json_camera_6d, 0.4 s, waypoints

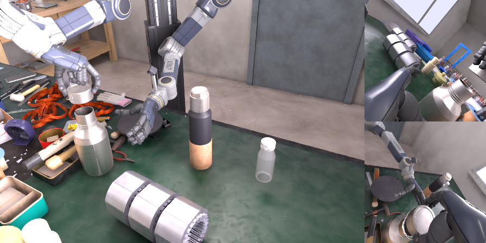R -286 -89 826, 5 84 55, 97 -17 17, 60, tips 16 8 124, 24 84 125, 7 83 125, -10 42 59, -21 40 53. L -195 9 935, -89 42 -20, -40 -48 78, 96, tips 15 32 111, 21 -125 111, 4 -125 113, -13 -125 109, -28 -118 91. Camera 646, -5 -84 -55
{"right": {"position": [-0.286, -0.089, 0.826], "rotation": [-0.232, -0.523, 0.820, 0.972, -0.167, 0.168], "gripper": 0.060, "thumb": [0.016, 0.008, 0.124], "index": [0.024, 0.084, 0.125], "middle": [0.007, 0.083, 0.125], "ring": [-0.010, 0.042, 0.059], "little": [-0.021, 0.040, 0.053]}, "left": {"position": [-0.195, 0.009, 0.935], "rotation": [-0.231, -0.770, -0.595, -0.400, -0.483, 0.779], "gripper": 0.096, "thumb": [0.015, 0.032, 0.111], "index": [0.021, -0.125, 0.111], "middle": [0.004, -0.125, 0.113], "ring": [-0.013, -0.125, 0.109], "little": [-0.028, -0.118, 0.091]}}

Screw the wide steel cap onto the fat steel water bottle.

{"right": {"position": [-0.286, -0.089, 0.826], "rotation": [-0.232, -0.524, 0.820, 0.972, -0.167, 0.168], "gripper": 0.045, "thumb": [0.016, 0.014, 0.124], "index": [0.023, 0.082, 0.125], "middle": [0.007, 0.080, 0.125], "ring": [-0.010, 0.042, 0.058], "little": [-0.021, 0.040, 0.054]}, "left": {"position": [-0.278, 0.038, 0.909], "rotation": [-0.221, -0.770, -0.598, -0.406, -0.485, 0.775], "gripper": 0.096, "thumb": [0.015, 0.025, 0.115], "index": [0.021, -0.119, 0.115], "middle": [0.004, -0.121, 0.116], "ring": [-0.012, -0.122, 0.112], "little": [-0.028, -0.118, 0.091]}}
